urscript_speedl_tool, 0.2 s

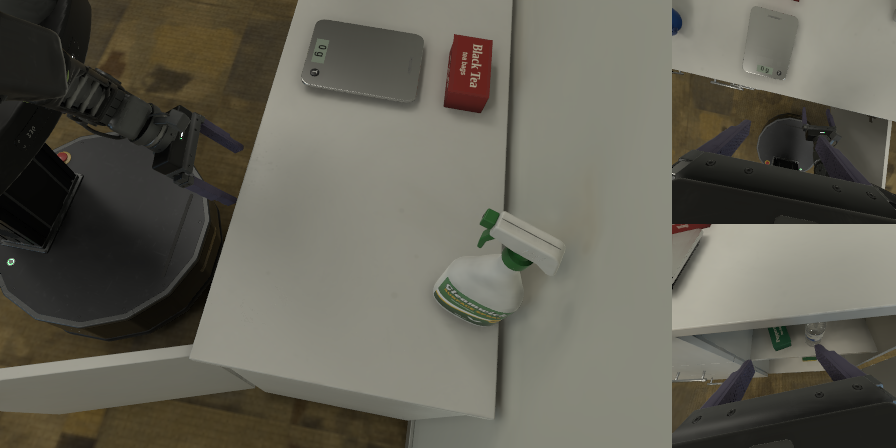R -171 764 439, 62 79 -2, -3 0 -100, 102. L -151 405 590, 0 100 0, -18 0 -98, 110. Camera 1438, 3 91 40, 100 -3 0

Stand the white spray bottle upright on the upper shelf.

speedl(in_tool([0.107, 0.046, -0.181, -0.22, 0.02, 0.27]), a=5) # right
rq_move(18) # right
speedl(in_tool([0.000, 0.000, 0.000, 0.00, 0.00, 0.00]), a=5) # left
rq_move(0) # left
